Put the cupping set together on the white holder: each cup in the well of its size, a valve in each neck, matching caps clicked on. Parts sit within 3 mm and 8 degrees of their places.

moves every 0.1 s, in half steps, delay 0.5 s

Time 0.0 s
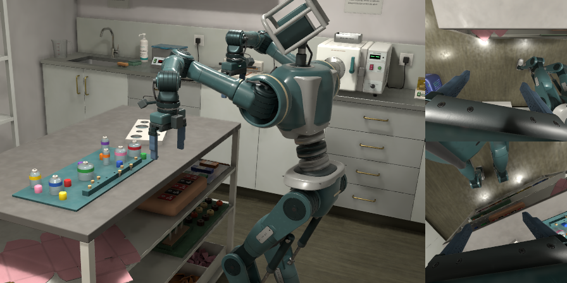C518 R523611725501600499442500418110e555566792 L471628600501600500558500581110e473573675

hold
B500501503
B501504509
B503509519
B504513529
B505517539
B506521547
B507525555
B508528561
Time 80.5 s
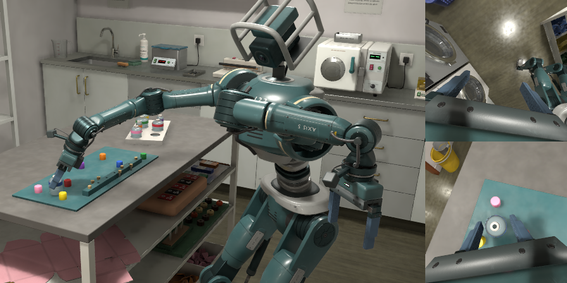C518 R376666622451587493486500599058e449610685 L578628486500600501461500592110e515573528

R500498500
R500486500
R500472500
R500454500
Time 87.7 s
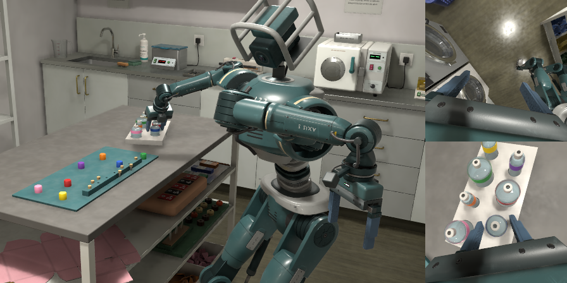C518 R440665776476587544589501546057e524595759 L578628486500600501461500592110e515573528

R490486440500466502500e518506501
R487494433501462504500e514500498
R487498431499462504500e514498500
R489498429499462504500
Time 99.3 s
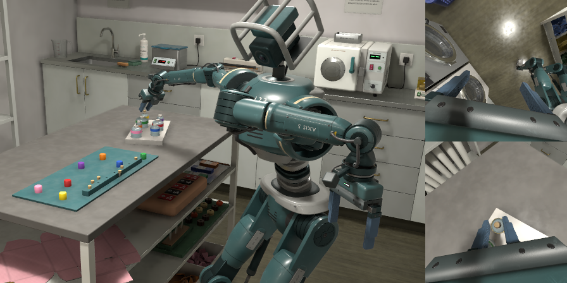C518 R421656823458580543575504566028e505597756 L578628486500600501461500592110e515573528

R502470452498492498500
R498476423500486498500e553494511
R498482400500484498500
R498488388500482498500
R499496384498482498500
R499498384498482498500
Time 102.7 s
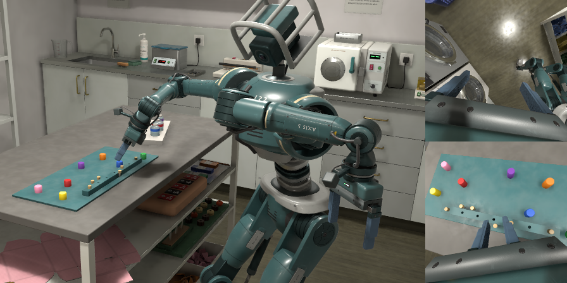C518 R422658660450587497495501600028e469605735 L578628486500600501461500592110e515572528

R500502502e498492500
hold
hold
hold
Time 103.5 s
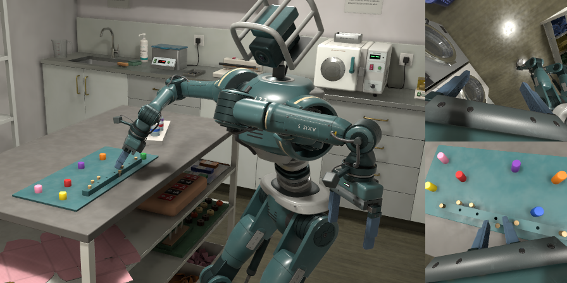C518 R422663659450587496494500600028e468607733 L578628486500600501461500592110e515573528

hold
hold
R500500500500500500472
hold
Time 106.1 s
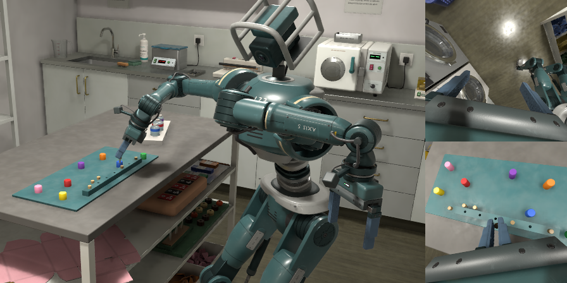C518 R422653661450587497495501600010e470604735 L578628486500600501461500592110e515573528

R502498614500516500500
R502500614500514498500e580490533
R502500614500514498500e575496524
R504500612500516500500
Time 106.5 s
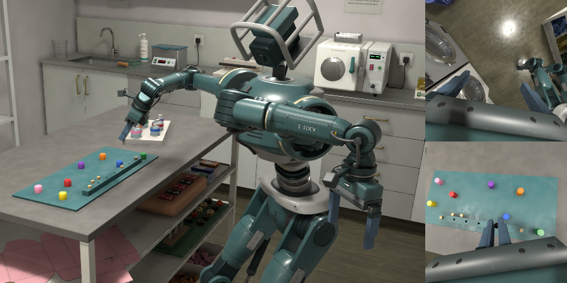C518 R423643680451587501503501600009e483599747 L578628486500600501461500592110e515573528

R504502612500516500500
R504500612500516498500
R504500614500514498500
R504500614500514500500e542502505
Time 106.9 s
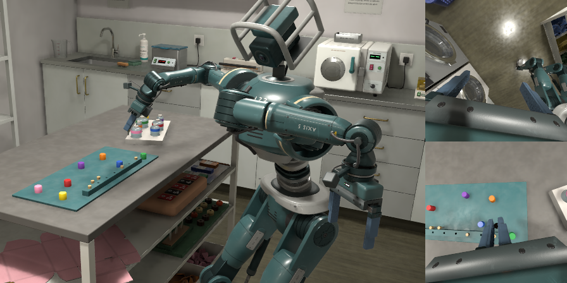C518 R423642704452587506514501599009e501596755 L578628486500600501461500592110e515573528

R504502612500516500500
R502502610500516500500
R504502610500516498500
R504500612500516498500
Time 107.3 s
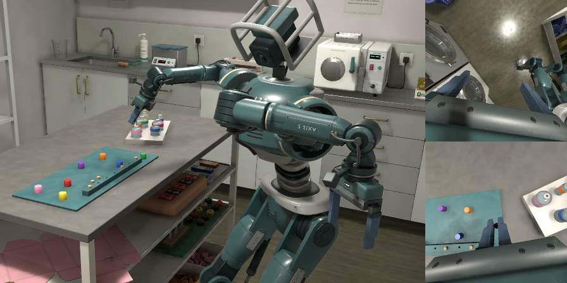C518 R423642728453588511526501597009e515594758 L578628486500600501461500592110e515573528

R504500612500514498500e502506500
R502502610500514500500e492510501
R503504606500516500500
R503508596500514500500
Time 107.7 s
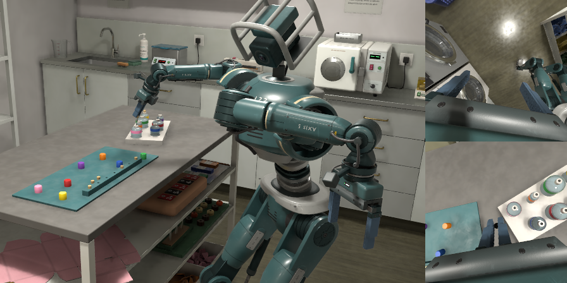C518 R424643752455588516536502593009e522594759 L578628486500600501461500592110e515573528

R504512586502512498500
R503512569502510500500
R501514553500508500500
R500518535
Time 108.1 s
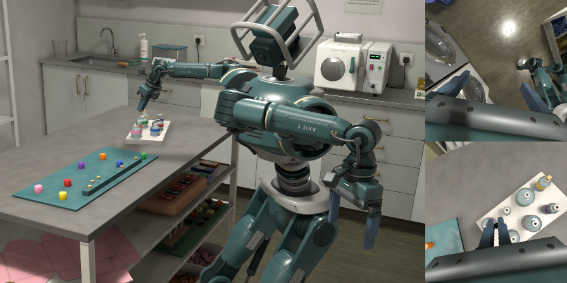C518 R424643777458588520546502589009e522595759 L578628486500600501461500592110e515572528

R501520520502502500500
R500516510
R500512502
R500508500
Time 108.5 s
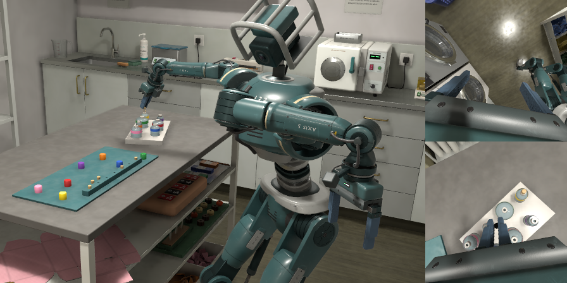C518 R425645795460588524554502584009e518595759 L578628486500600501461500592110e515572528

R500506500
R500502500
hold
hold
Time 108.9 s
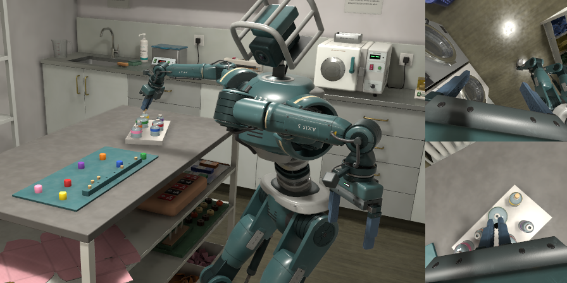C518 R425649801461588526556501583009e516595758 L578628486500600501461500592110e515572528

R489502508
R477504517
R477506515
R486508510
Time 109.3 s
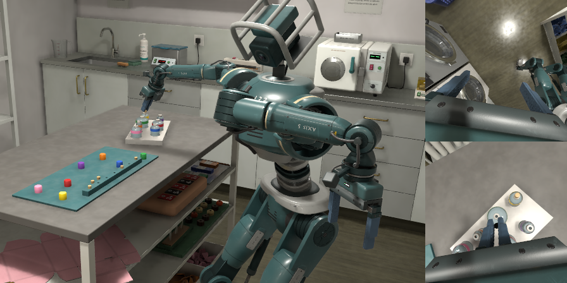C518 R425650801461588526556501583009e516595758 L578628486500600501461500592110e515572528

R495510505
R498514502
R500518500e496508501
R500520500
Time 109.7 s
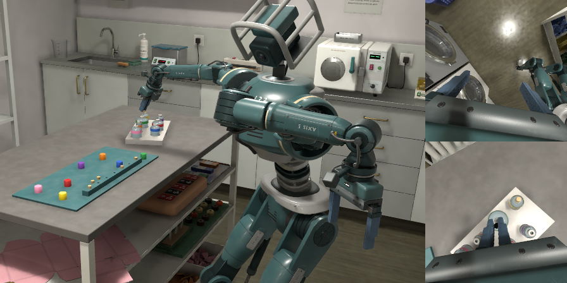C518 R422651803461588525556501583009e512596758 L578628486500600501461500592110e515572528

R500516500
R500510500
hold
hold
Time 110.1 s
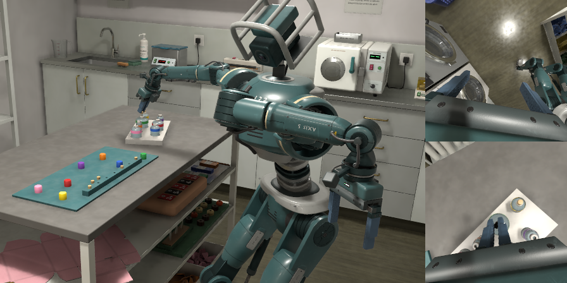C518 R421653804461588525556501583009e509596757 L578628486500600501461500592110e515572528

R500500500500500500519
hold
hold
hold
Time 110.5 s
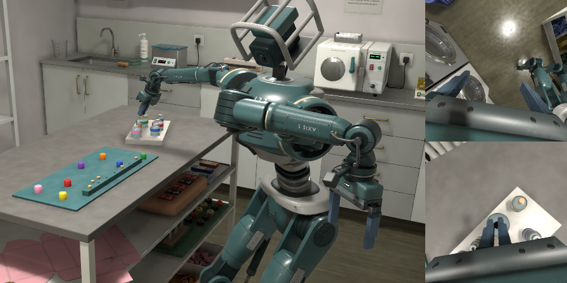C518 R421656804461588526556501583009e509597757 L578628486500600501461500592110e515573528

hold
hold
R499486494
R499474482
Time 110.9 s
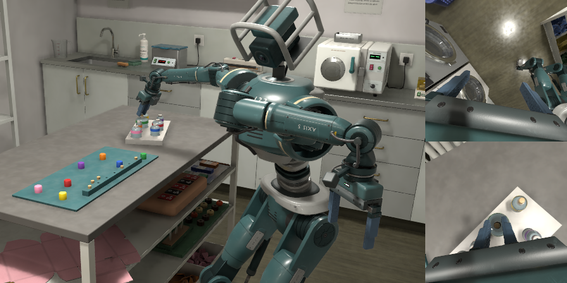C518 R421656804461588526556501583028e509597757 L578628486500600501461500592110e515573528

R495470455500498500500
R492474426498496500500
R489482405498496498500
R489488395500496498500e514498502
R486494390500494500500e506502501
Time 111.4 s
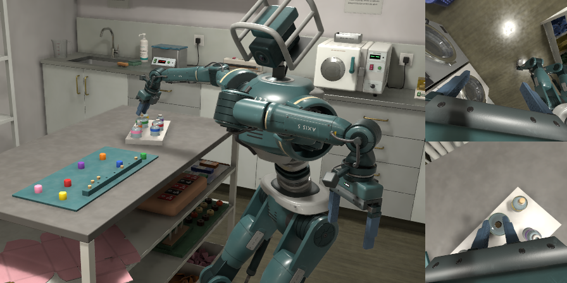C518 R420654803460588525556501583028e509597757 L578628486500600500461500592110e515573528

R486498390500494500500e498502500
R488500389500494498500
R488500389498494500500
R486500388498494500500
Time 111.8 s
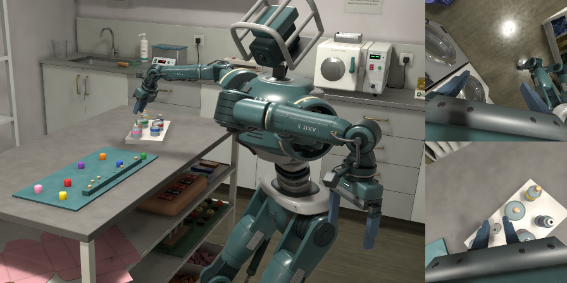C518 R419649786461589524554501584028e514595758 L578628486500600500461500592110e515573528

R486500388500494500500
R486500388500494500500
R488500389498494498500
R488502389498494498500
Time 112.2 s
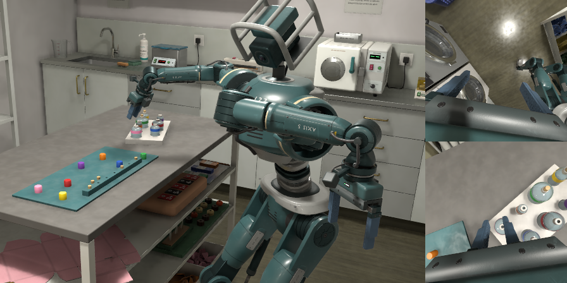C518 R416649762460589523550500586028e513595758 L578628486500600500461500592110e515573528

R486500388
R488500389500494500500
R488500387500494500500
R488500387500494500500
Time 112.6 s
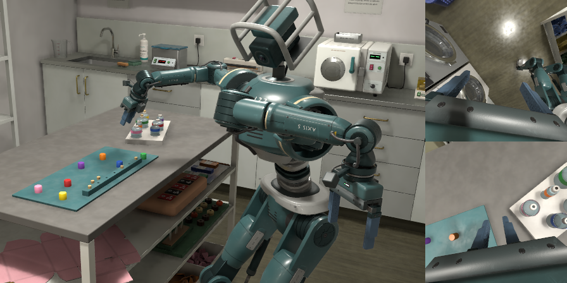C518 R414649738459589521547501588028e506595757 L578628486500600500461500592110e515573528

R486500388500494500500e426512457
R488500389498494500500e425506449
R488498389498494500500
R488500389500494498500
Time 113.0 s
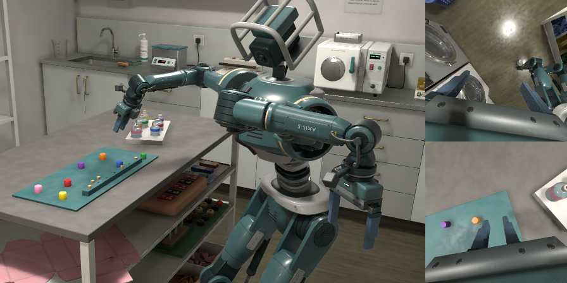C518 R412649714459589519543500590028e494598752 L578628486500600500461500592110e515573528

R488500389500494498500
R488502389
R490504389500496500500
R489508391500494500500
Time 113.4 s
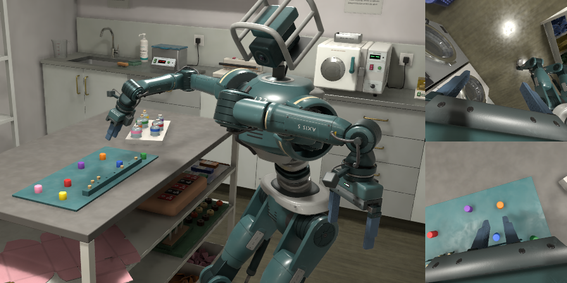C518 R409649690458589517539501592028e478600743 L578628486500600501461500592110e515573528

R489512395500494500500
R491520407498494500500e466506423
R493526420e474504433
R494532438500496500500e483514444
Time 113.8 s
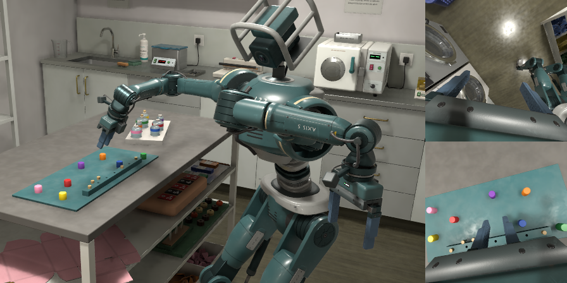C518 R406649666459590516536500593028e463602727 L578628486500600500461500592110e515573528

R496538453e489520456
R497542471e496516477
R496540485
R499528494
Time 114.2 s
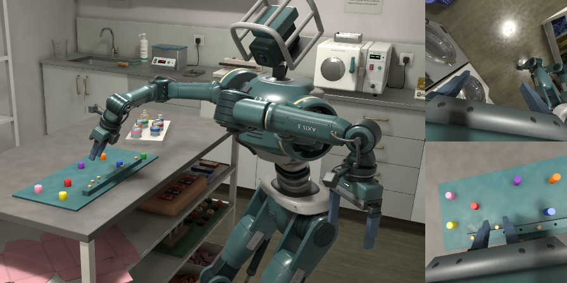C518 R404652645459590514532500595028e453604710 L578628486500600500461500592110e515573528

R500516498
R500508500
hold
R500502500
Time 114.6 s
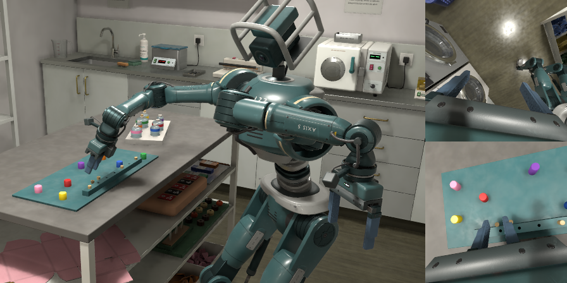C518 R404661636459590514531500595028e450607700 L578628486500600501461500592110e515573528

hold
hold
hold
R500512502
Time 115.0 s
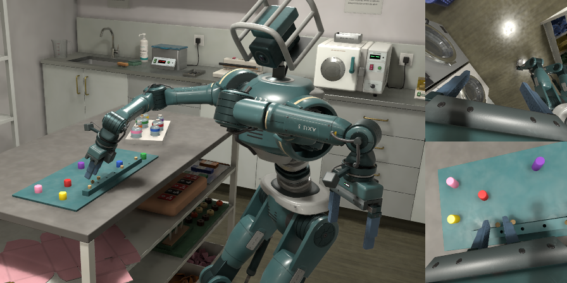C518 R403664636459590514531500595028e450609699 L578628486500600501461500592110e515573528

R500524502
R500524502
R500512500
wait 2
R500500500500500502471
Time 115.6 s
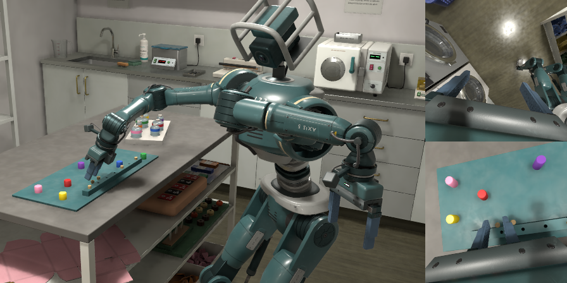C518 R403666636459590514531500595028e450609699 L578628486500600501461500592110e515573528

hold
hold
hold
hold
hold
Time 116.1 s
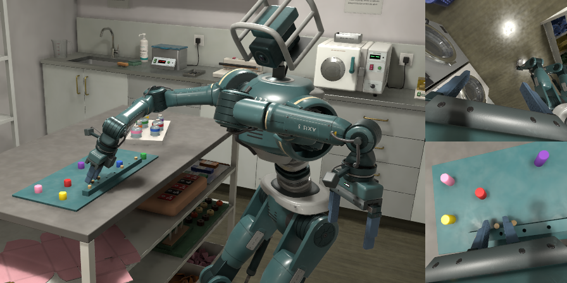C518 R403668636459590514531500595028e451611699 L578628486500600501461500592110e515573528

R500498500
R500490500
R500478500
R500464498
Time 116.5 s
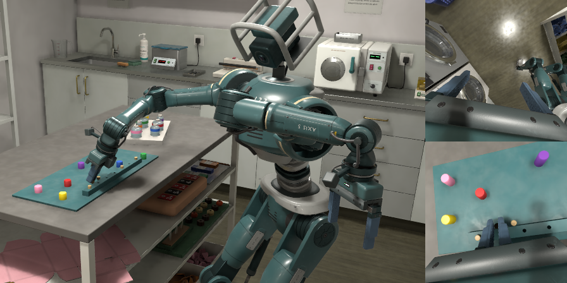C518 R403668636458590513531500595010e451611699 L578628486500600501461500592110e515573528

R500458500
R500472500
hold
R500500500
hold
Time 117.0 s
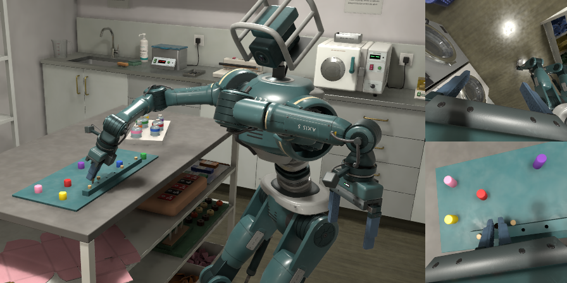C518 R403665636458590513531500595010e451610699 L578628486500600501461500592110e515573528

R500498500
R502484502
R503466509
R506448525500502500500
R511436546500504498500
R517442572500508500500
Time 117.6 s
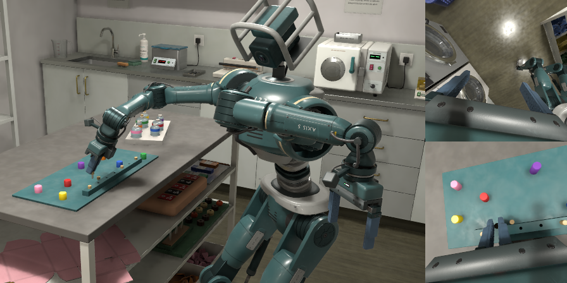C518 R403660636458590514531500595010e450608699 L578628486500600501461500592110e515573528

R519454592500510500500
R523472605500510500500
R525482607502510500500
R525492609502512500500
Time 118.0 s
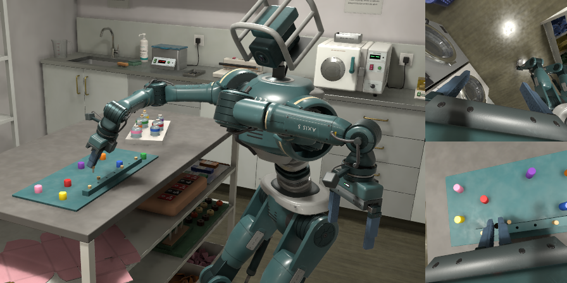C518 R404654638458590514531500595010e451605702 L578628486500600501461500592110e515573528

R525498609502512500500
R525500609500510500500
R525500609500510500500
R527500610502512500500
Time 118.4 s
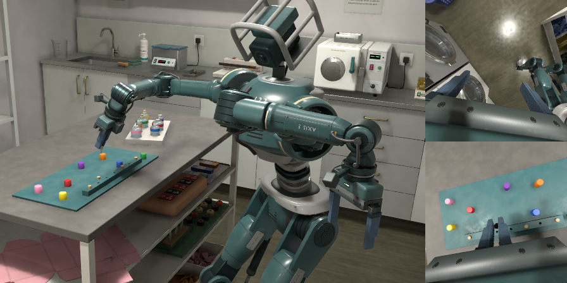C518 R408643657458590516537501593010e457601718 L578628486500600501461500592110e515573528

R525500609502512500500
R525500609502510500500
R526500612500510500500
R526500612500512502500
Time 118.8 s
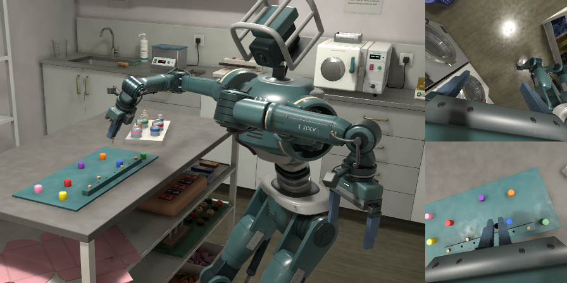C518 R413642680459589520544500590010e470600736 L578628486500600501461500592110e515573528

R525500609502512502500
R527502608502510500500e581494527
R527500610502510500500e578502521
R527500610500512502500e575498514
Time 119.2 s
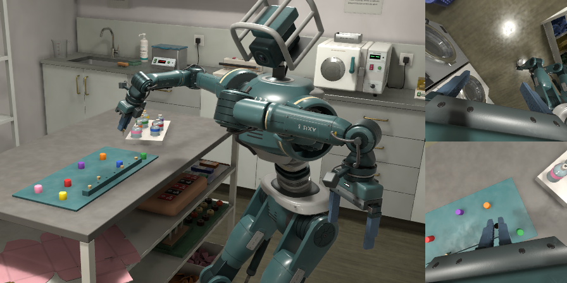C518 R419642703461589524552500586010e487599749 L578628486500600501461500592110e515573528

R527500610502512500500e569494511
R527500610502510500500e560496506
R525500609502510500500
R527500610502512502500
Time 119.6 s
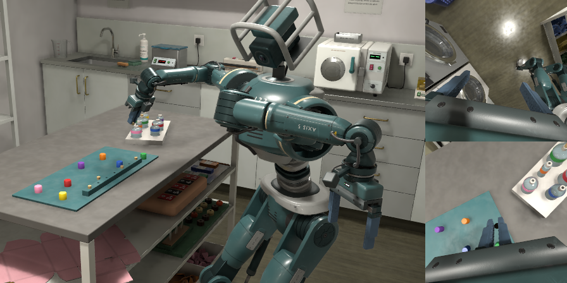C518 R424642727462588528558500581010e506596756 L578628486500600501461500592110e515573528

R527500610500512502500
R527500610500510500500e533502499
R527500608502510500500e520506499
R527502608502512500500e518506499
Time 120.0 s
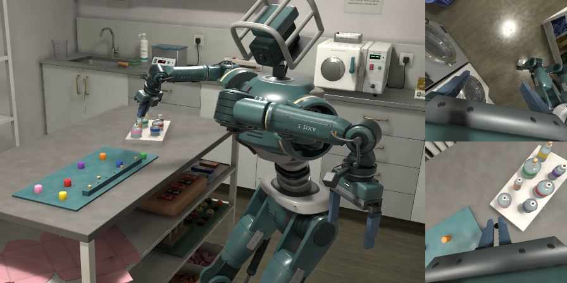C518 R430642751464588531565500576010e520595759 L578628486500600500461500592110e515572528

R525506605502512502500
R523508595502510502500
R521510582502508500500
R518512566502506500500
